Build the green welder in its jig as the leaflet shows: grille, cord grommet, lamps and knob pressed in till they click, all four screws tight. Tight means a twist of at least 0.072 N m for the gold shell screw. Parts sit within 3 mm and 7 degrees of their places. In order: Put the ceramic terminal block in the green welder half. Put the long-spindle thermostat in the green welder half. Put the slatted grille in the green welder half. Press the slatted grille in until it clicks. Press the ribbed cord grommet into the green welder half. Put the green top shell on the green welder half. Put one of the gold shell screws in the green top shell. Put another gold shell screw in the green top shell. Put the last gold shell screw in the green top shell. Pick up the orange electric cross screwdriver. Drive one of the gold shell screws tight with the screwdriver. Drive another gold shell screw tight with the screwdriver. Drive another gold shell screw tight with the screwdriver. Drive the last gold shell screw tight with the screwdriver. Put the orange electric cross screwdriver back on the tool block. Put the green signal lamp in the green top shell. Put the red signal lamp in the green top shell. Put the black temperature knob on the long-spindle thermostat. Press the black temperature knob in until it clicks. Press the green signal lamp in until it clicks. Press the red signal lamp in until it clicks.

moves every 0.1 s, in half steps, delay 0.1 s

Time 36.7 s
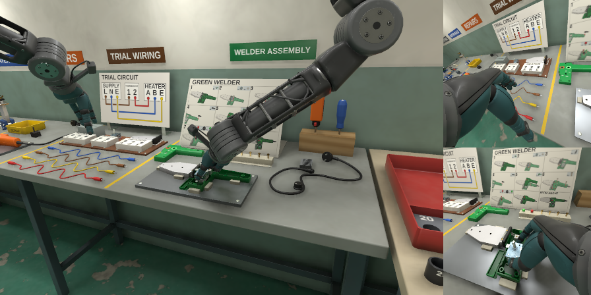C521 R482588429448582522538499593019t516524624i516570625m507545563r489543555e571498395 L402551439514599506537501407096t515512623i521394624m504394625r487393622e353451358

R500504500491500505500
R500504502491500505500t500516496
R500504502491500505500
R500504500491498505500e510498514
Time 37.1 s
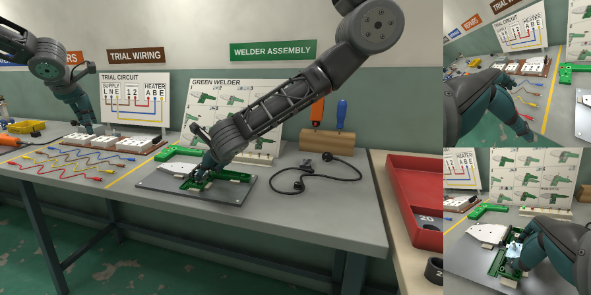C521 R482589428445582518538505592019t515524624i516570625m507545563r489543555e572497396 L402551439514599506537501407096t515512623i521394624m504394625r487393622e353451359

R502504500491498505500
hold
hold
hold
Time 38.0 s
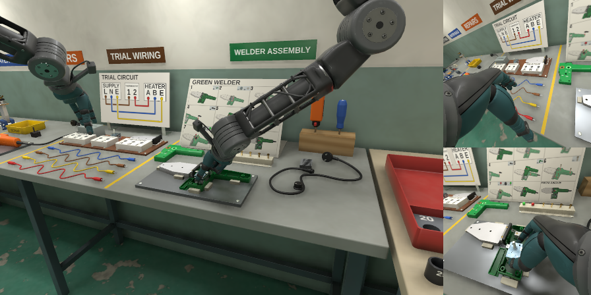C521 R482590429442581513538512592019t514524624i516570625m507545563r489543555e573497398 L402551439514599506537501407096t515512623i521394624m504394625r487393622e353451358

hold
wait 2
R498500500500502502500
R498504500
R500508500t503516496
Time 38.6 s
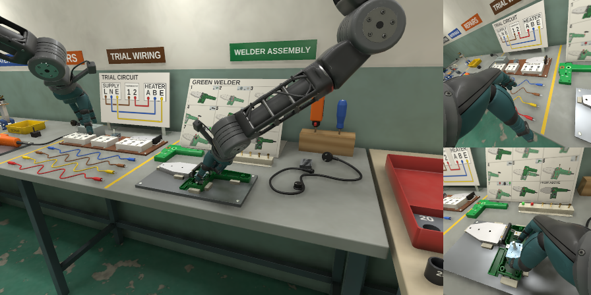C521 R482590428442580514539512591019t514524624i516570625m507545563r489543555e573497398 L402551439514599506537501407096t515512623i521394624m504394625r487393622e353451358

R500508502
R500508502
hold
hold
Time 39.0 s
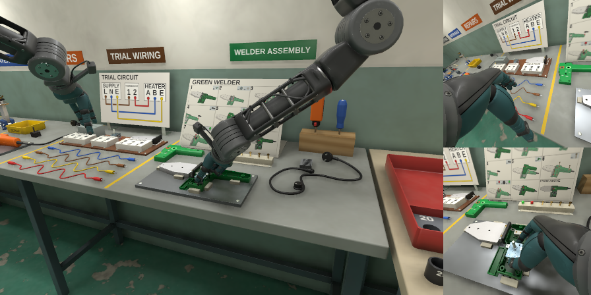C521 R482592429442580514539512591019t515524624i516570625m507545563r489543555e572497398 L402551439514599506537501407096t515512623i521394624m504394625r487393622e353451358

hold
Rt501508498i501492498
Rt499500500i500499500
Rt500498500i500502500
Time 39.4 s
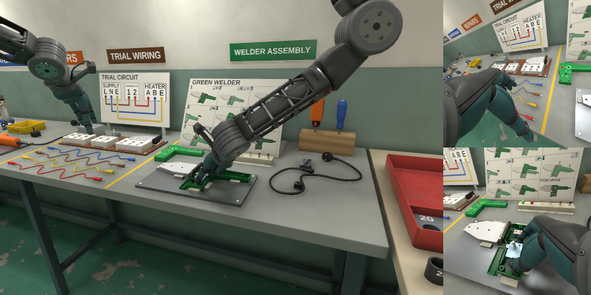C521 R482592429442580514539512591019t516523624i516570625m507545563r489543555e572497398 L402551439514599506537501407096t515512623i521394624m504394625r487393622e353451358

Rt500497500i500504500
Ri500503500
hold
R504496499m500499504r500498504
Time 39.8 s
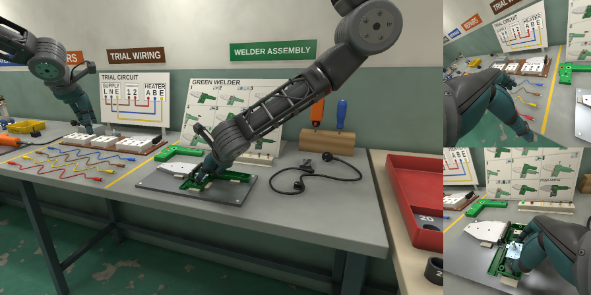C521 R482592429442580514539512591025t515520624i515574625m507545563r489543555e572497398 L402551439514599506537501407096t515512623i521394624m504394625r487393622e353451358

R511486496m500498507r501497506
R519474495m500498507r501497507
R525466494m500500505r500499505
R525466496m500500504r500500503
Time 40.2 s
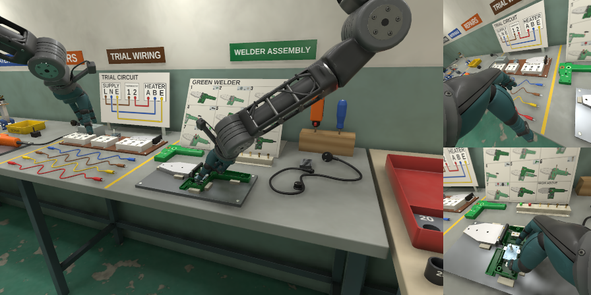C521 R485588428442580514539512591024t515520624i515574625m507543570r490540562e575496397 L402551439514599506537501407096t515512623i521394624m504394625r487393622e353451358

R521472495r500500502
R513482496m500500502r500500502
hold
Rm500500501
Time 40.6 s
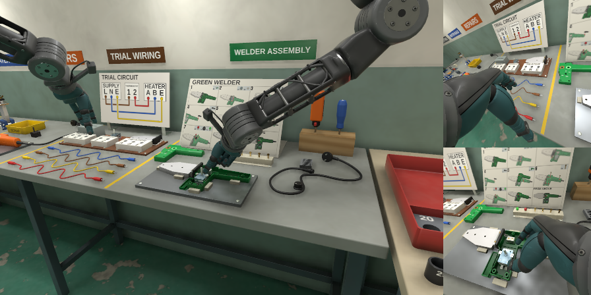C521 R488583427442580514539512591024t515520624i515574625m507543573r490540565e581493396 L402551439514599506537501407096t515512623i521394624m504394625r487393622e353451358

hold
hold
R500482500t500489500i500511500
R498460500
R498442500e524486502
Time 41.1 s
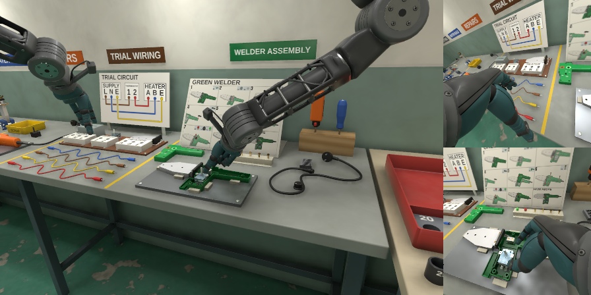C521 R488583427442580514539512591025t515519624i515574625m507543574r490540566e582492396 L402551439514599506537501407096t515512623i521394624m504394625r487393622e353451358

R496432499e526484504
R496430501
R496434499
R496448499
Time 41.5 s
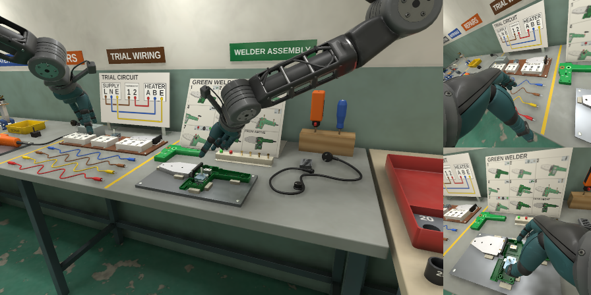C521 R488568427442580514539512591040t515509624i515585625m507543574r490540566e587489396 L402551439514599506537501407096t515512623i521394624m504394625r487393622e353451358

R498464500
R498480500
hold
hold
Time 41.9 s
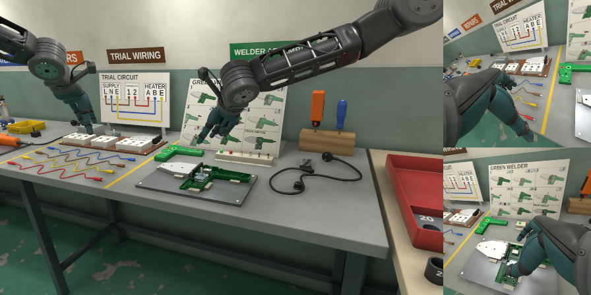C521 R487559427442580514539512591040t515509624i515585625m507543574r490540566e590487395 L402551439514599506537501407096t515512623i521394624m504394625r487393622e353451358

hold
R500502500498500500500
R501504496496498499500
R504510488494494499500
R506518477488490498500
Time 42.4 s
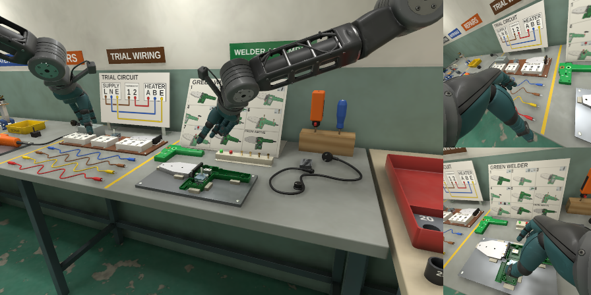C521 R487560426442580513538513591040t515509624i515585625m507543574r490540566e590487395 L402551439514599506537501407096t515512623i521394624m504394625r487393622e353451358

R509526469484486498500
R510530459480482497500
R514532449476478498500e519486505
R517530442472474500500e522482503
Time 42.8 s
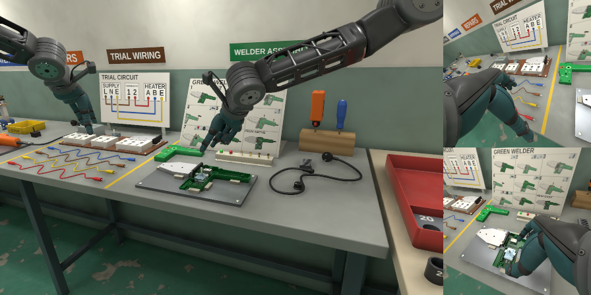C521 R489565419443582498530523593040t515509624i515585625m507543574r490540566e592486397 L402551439514599506537501407096t515512623i521394624m504394625r487393622e353451358

R520528436469472503500e525480506
R521524430467472505500e527480508
R525518429466474509500e527478510
R531512430466474513500e531472511
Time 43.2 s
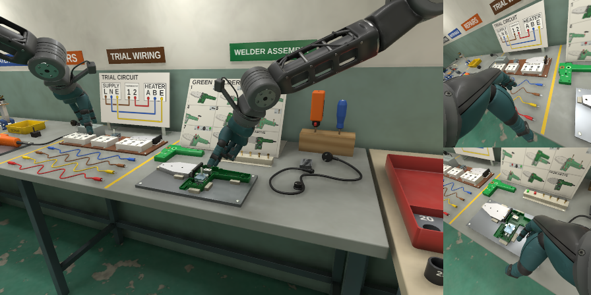C521 R493571405444577469511543589040t515509624i515585625m507543574r490540566e597482398 L402551439514599506537501407096t515512623i521394624m504394625r487393622e353451358

R540508437467476515500e532470513
R549504447471482518500e532468515
R553500459475488520500e534464517
R556496476479494521500e532462517
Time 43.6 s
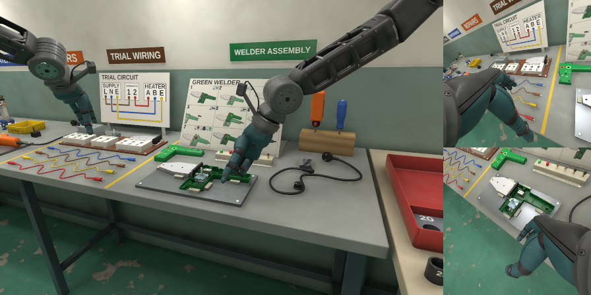C521 R501572390444561444491563577040t515509624i515585625m507543574r490540566e604476400 L402551439514599506537501407096t515512623i521394624m504394625r487393622e353451358

R557490497485500522500e532462519
R558488517492506523500e532460519
R561486538499514522500
R565486554507520519500e527458520
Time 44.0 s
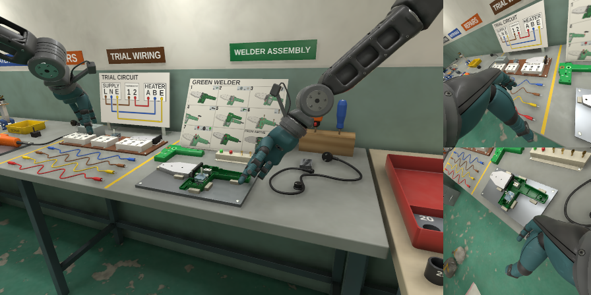C521 R512570388436544437479569570040t515509624i515585625m507543574r490540566e611467403 L402551439514599506537501407096t515512623i521394624m504394625r487393622e353451358

R570488569514524514500e526458518
R578492585521528509500e522458517
R583492594526530504500e519460519
R590492601531532499500e517462519
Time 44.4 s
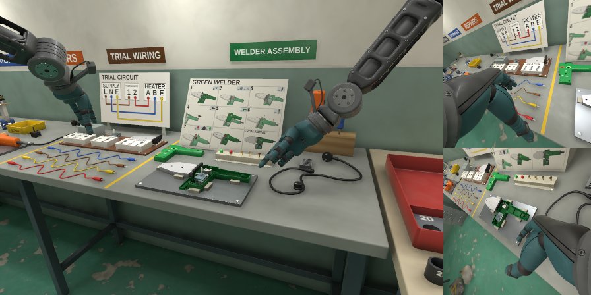C521 R527567403422542453485559579040t515509624i515585625m507543574r490540566e616458408 L402551438514599506537501407096t515512623i521394624m504394625r487393622e353451358

R596492602533532493500e518460517
R602490599534530487500e514464516
R601488594533528483500e512466514
R600486588533526481500e510470514
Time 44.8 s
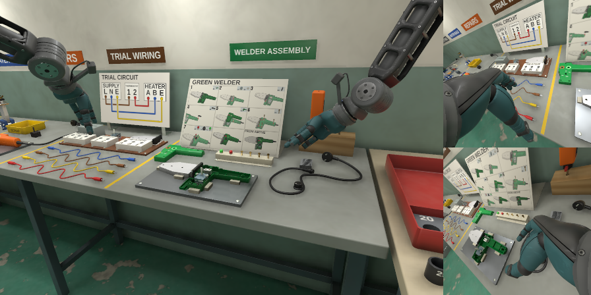C521 R547565426417554483506539592040t515509624i515585625m507543574r490540566e620450412 L402551439514599506537501407096t515512623i521394624m504394625r487393622e353451358

R595486577529524480500e508474513
R587484566527520480500
R576484556523518481500
R564486544519514483500
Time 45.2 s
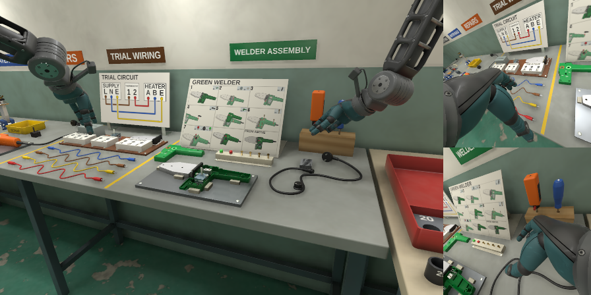C521 R568562444426566510526515595040t515509624i515585625m507543574r490540566e622444415 L402551439514599506537501407096t515512623i521394624m504394625r487393622e353451358

R549488534514512486500
R535490524510508489500
R518494513505504495500
R505498505502502498500
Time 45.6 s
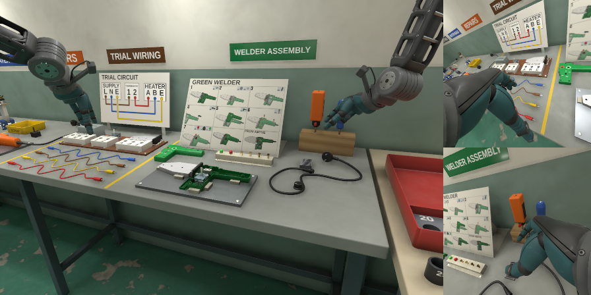C521 R580560452435572523535501594040t515509624i515585625m507543574r490540566e622441416 L402551439514599506537501407096t515512623i521394624m504394625r487393622e353451358

hold
hold
hold
R500524498
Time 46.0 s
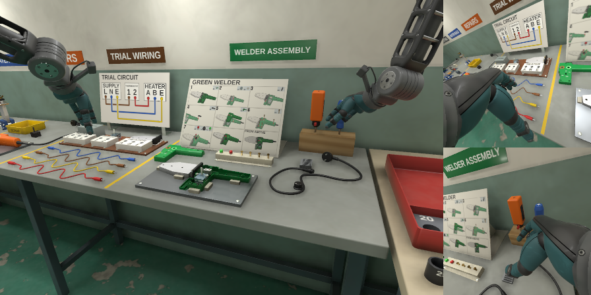C521 R581559453435572525536500593040t515509624i515585625m507543574r490540566e622441416 L402551439514599506537501407096t515512623i521394624m504394625r487393622e353451358

R500550500
R500576500
R502590502
R493596505
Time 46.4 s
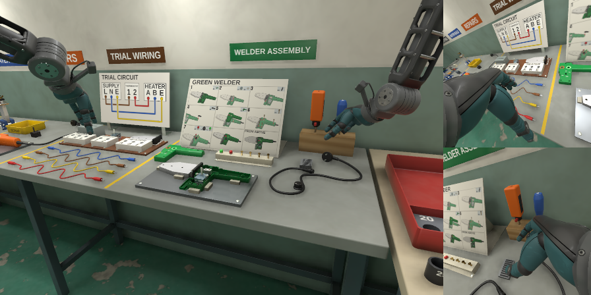C521 R581571453435572525536500593040t515509624i515585625m507543574r490540566e620450412 L402551439514599506537501407096t515512623i521394624m504394625r487393622e353451358

R487590508500500498500
R480568509
R480544509
R489522504
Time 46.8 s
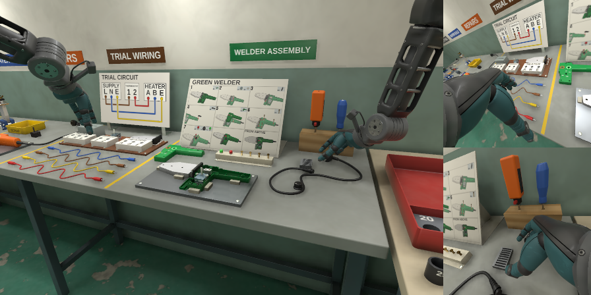C521 R578588455435572525536500593040t515509624i515585625m507543574r490540566e611467408 L401551439513599506537501407096t515512623i521394624m504394625r487393622e353451358

R498508502500500500500
hold
hold
R489510504e493510507
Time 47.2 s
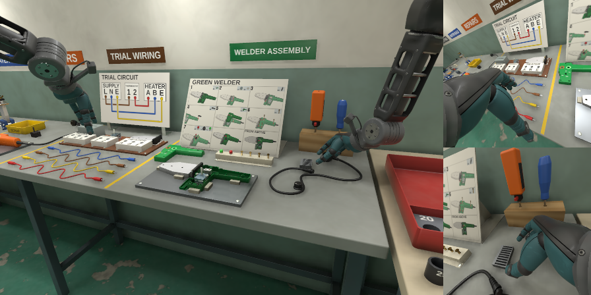C521 R577590455435572525536499593040t515509624i515585625m507543574r490540566e609470408 L402551439514599506537501407096t515512623i521394624m504394625r487393622e353451358

R480522509
R476526511
R479522507500500498500
R485516506
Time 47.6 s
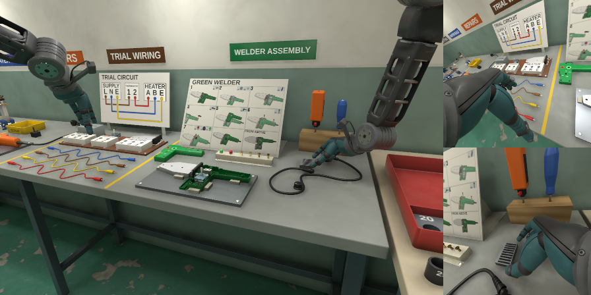C521 R574594457435572525536500593040t515509624i515585625m507543574r490540566e606474409 L402551439513599506537501407096t515512623i521394624m504394625r487393622e353451358

R491512505
R496506501
hold
hold
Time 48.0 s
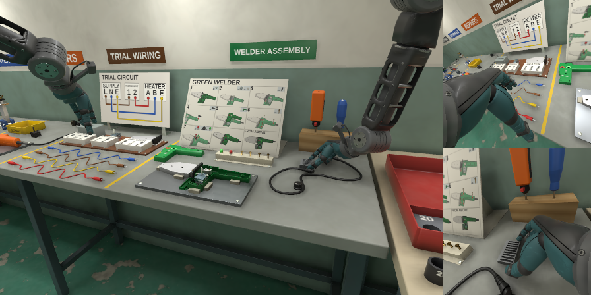C521 R572596457436572525536499593040t515509624i515585625m507543574r490540566e604477409 L402551439514599506537501407096t515512623i521394624m504394625r487393622e353451358

Rt500506500i500495500
hold
Rt500505500i500495500
Rt500501500i500499500
Rt500505500i500495500m500500499r500500499
Rt500509499i500490499m500500497r500500497
Rt501511499i501488499
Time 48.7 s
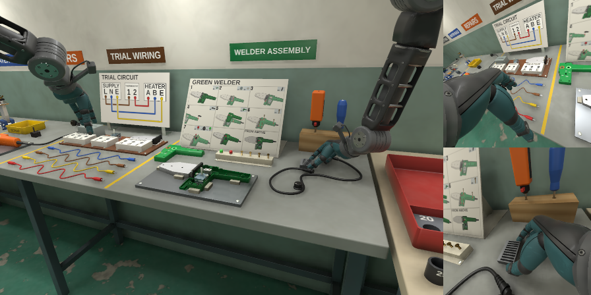C521 R572596457436572525536499593035t515513624i515581626m507543574r490540565e604477409 L402551439514599506537501407096t515512623i521394624m504394625r487393622e353451358

Rt500511499m500500497r500500497
R500490500t500513499i501488499m500500497r500500497
R498474500502498500500m500500497
R492462499509492497500m500500497r500501497
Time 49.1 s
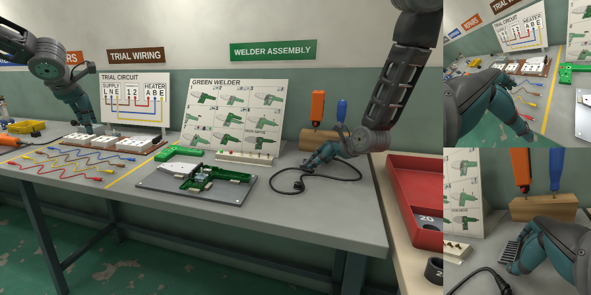C521 R572595457436572525536499593033t515514624i515580625m507544570r490540561e604476409 L402551439513599506537501407096t515512623i521394624m504394625r487393622e353451358

R484458496515484494500
R473460494521476493500t501512499m500500497r500501497
R465464491526474492500
R459468490526472492500m500500497r500501498
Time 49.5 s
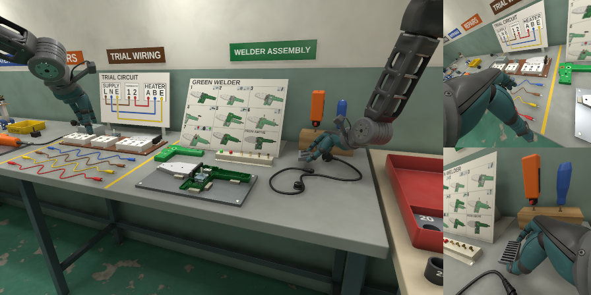C521 R569588457436572525528491596033t515514624i515580626m507544567r490541559e608471408 L402551439514599506537501407096t515512623i521394624m504394625r487393622e353451358

R457470487526472492500
R455472487526472490500
R456474485526474490500m500502499r500501499
R454476485526474492500
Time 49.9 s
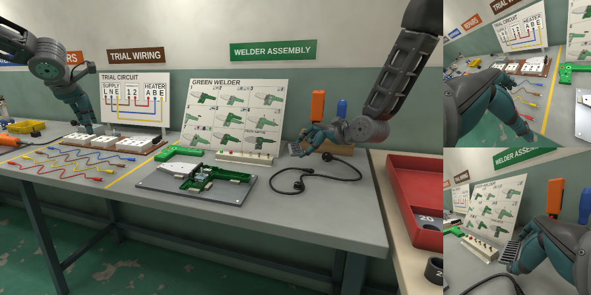C521 R559581454436572526504469595033t515514625i515580626m507544563r490542556e609470408 L402551439514599506537501407096t515512623i521394624m504394625r487393622e353451358

R454476485526472492500
R453478487526472492500
R453480487524472489500
R452480485524472489500
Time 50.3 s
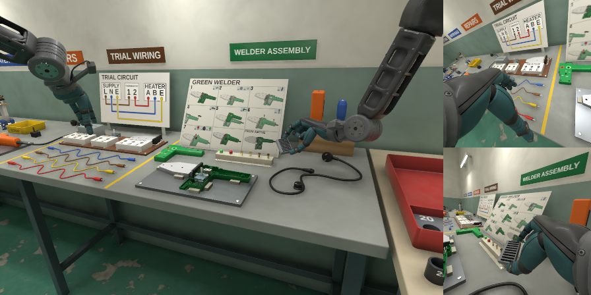C521 R550576451436572527483452586034t515514625i515580626m507545563r490543555e609470408 L402551439514599506537501407096t515512623i521394624m504394625r487393622e353451358

R452480485526472492500e500500514
R454482485526472492500
R453484487526474492500
R452484485524474491500
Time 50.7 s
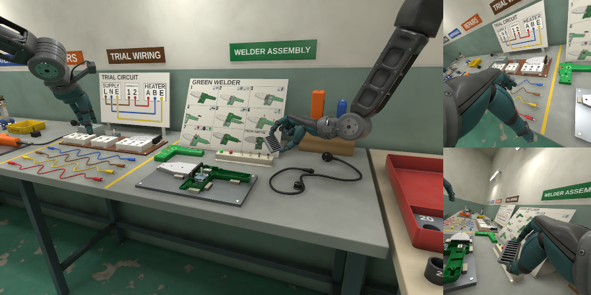C521 R539572448436572527462440570034t515514625i515580626m507545563r490543555e609470410 L402551439514599506537501407096t515512623i521394624m504394625r487393622e353451358

R450484482524472491500
R452486485526472490500
R454486485526472490500
R452488485526472490500
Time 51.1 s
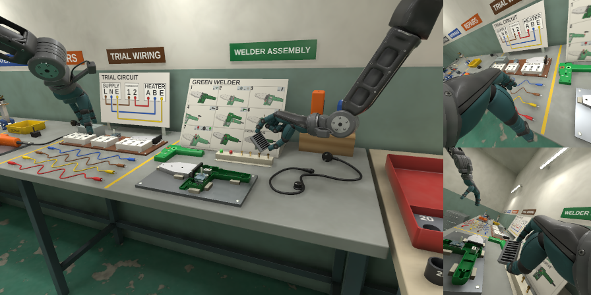C521 R529568445436571528446432549034t515514625i515580626m507545563r490543555e609471412 L402551439514599506537501407096t515512623i521394624m504394625r487393622e353451358

R452488485526472492500
R452490485524472491500
R452490485524472489500
R452490485526474490500
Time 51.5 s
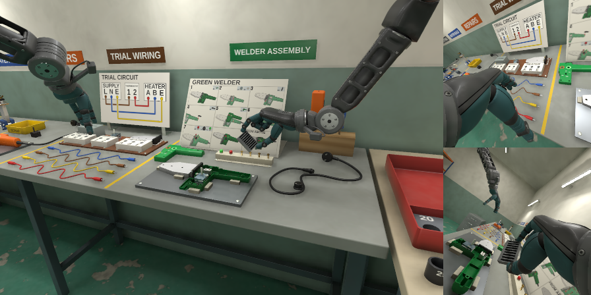C521 R519566441435571528433430524034t515514625i515580626m507545563r490543555e608472414 L402551439513599506537501407096t515512623i521394624m504394625r487393622e353451358

R450492484526474492500
R450492482524472491500
R452494485524472489500
R453496487526472490500
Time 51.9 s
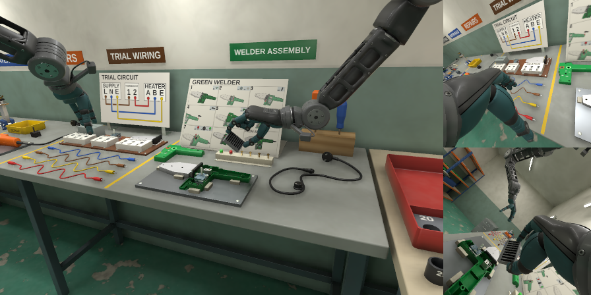C521 R508564438435571528426433496034t515514625i515580626m507545563r490543555e607473416 L402551438513599506537501407096t515512623i521394624m504394625r487393622e353451358

R452498485526472490500
R452498485524474489500
R452500485524474489500
R452502485524472491500
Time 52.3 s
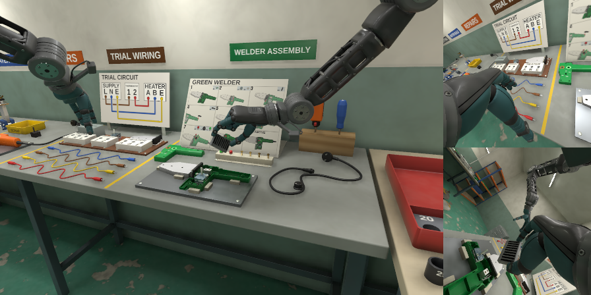C521 R498564435435571529424442470034t515514625i515580626m507545563r490543555e604476421 L402551439513599506537501407096t515512623i521394624m504394625r487393622e353451358

R451504487526472492500
R452506485526472490500
R454510485524472489500
R455514487524472489500
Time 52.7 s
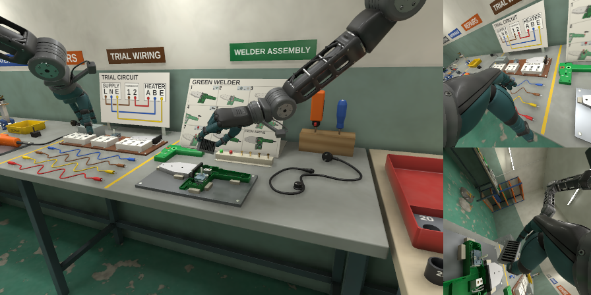C521 R487565431434570529429456445034t515514625i515580626m507545563r490543555e599479428 L402551439513599506537501407096t515512623i521394624m504394625r487393622e353451358

R457518487526474490500
R457524487526474490500
R461530488524472489500
R467534493524472489500
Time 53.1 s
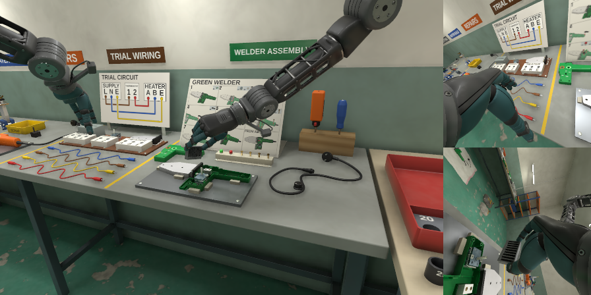C521 R478569429434569529439473425034t515514625i515580626m507545563r490543555e591483438 L402551438513599506537501407096t515512623i521394624m504394625r487393622e353451358

R475540494524472489500
R483544493524474489500
R488544498522478491500
R494540499515484492500
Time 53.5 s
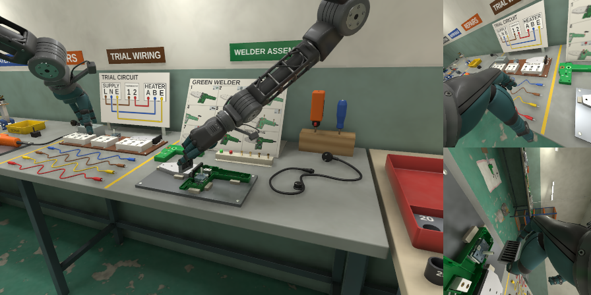C521 R472577427433569528455492411034t515514625i515580626m507545563r490543555e579485450 L402551439513599506537501407096t515512623i521394624m504394625r487393622e353451358

R498538500509490495500
R500528500
R500514498
hold
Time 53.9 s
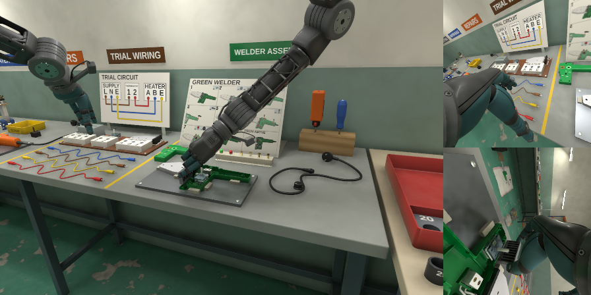C521 R471585427434569528462501407034t515514625i515580626m507545563r490543555e572487452 L402551439513599506537501407096t515512623i521394624m504394625r487393622e353451358

hold
hold
R502502500
R504506503500500502500
hold
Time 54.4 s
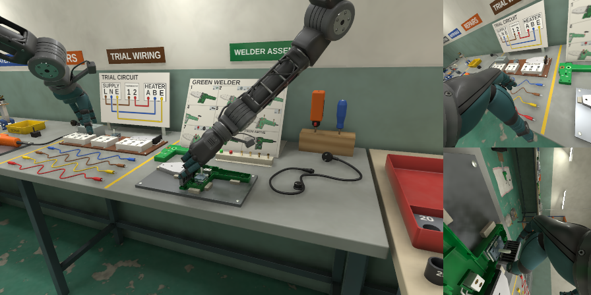C521 R471585427434569528462501408034t515514625i515580626m507545563r490543555e572487451 L402551439514599506537501407096t515512623i521394624m504394625r487393622e353451358

hold
hold
hold
R498500498
hold
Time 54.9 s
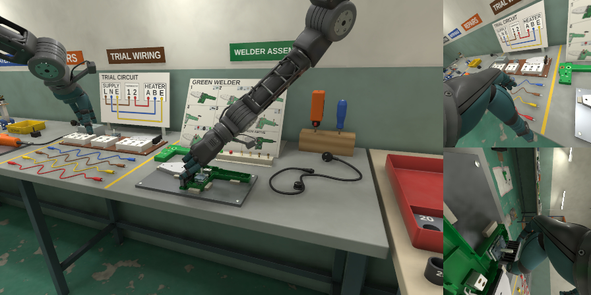C521 R471586428433569528462500408034t515514625i515580626m507545563r490543555e573488450 L402551439514599506537501407096t515512623i521394624m504394625r487393622e353451358

hold
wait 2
R502502500
R502506500
R502508500
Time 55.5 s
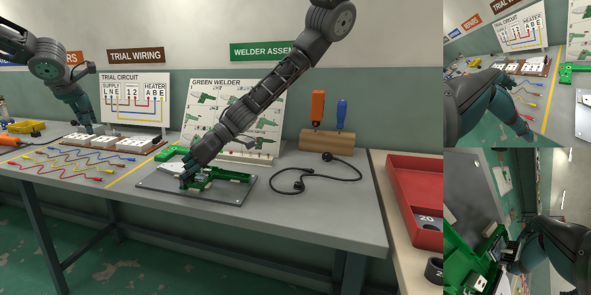C521 R471586427433569528462500407034t515514625i515580626m507545563r490543555e573488450 L402551439514599506537501407096t515512623i521394624m504394625r487393622e353451358

R498506502
R498504502
hold
hold
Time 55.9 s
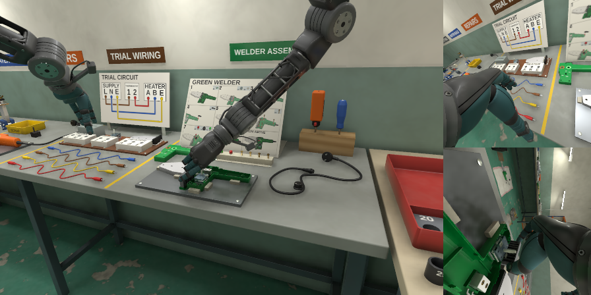C521 R471587427433569528462500408034t515514625i515580626m507545563r490543555e572488449 L402551439514599506537501407096t515512623i521394624m504394625r487393622e353451358

hold
Rt500506499i500494499
Rt499500500i500499500
Rt500498500i500502500
Rt500497500i500503500
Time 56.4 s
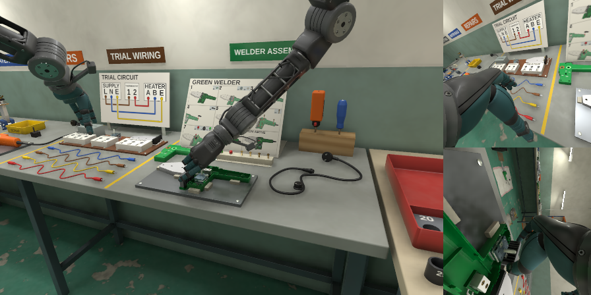C521 R471587427433569528462500408035t515513624i515581625m507545563r490543555e572488449 L402551439514599506537501407096t515512623i521394624m504394625r487393622e353451358

hold
hold
R502494498
R505484497
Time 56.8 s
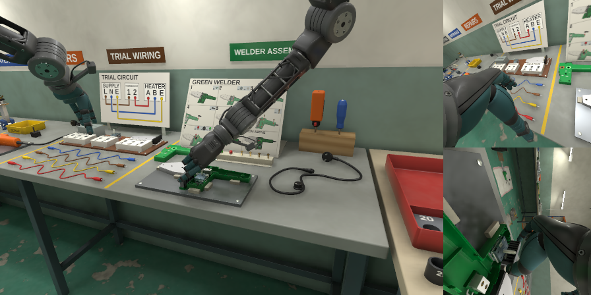C521 R471587427433569528462500408038t515511624i515583625m507545563r490543555e572488449 L402551438514599506537501407096t515512623i521394624m504394625r487393622e353451358

R507476497m500499504r500499503
R507472497m500499506r500499505
R505478497m500500506r500499505
Rm500500506r500499506
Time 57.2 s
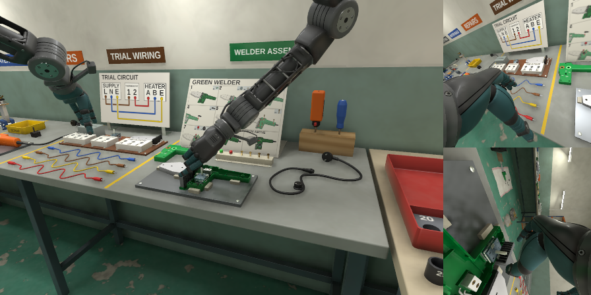C521 R472582427433569528462500408039t515510624i515583625m507544567r490542559e575486452 L402551439514599506537501407096t515512623i521394624m504394625r487393622e353451358

Rm500499505r500499505
Rm500499504r500499504
hold
hold
Re503502496
